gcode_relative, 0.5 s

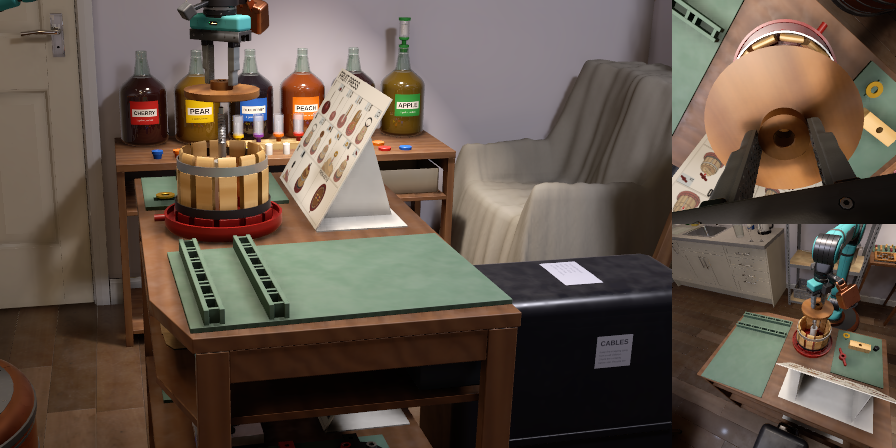R 680 -189 301, 0 0 -100, -65 76 0, 43. Camera 154 -1996 594, 37 88 -30, 92 -39 1

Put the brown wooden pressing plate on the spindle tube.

G91 G1 X0.0 Y-0.6 Z-9.1 A0.0 B0.0 C0.0 S32.6
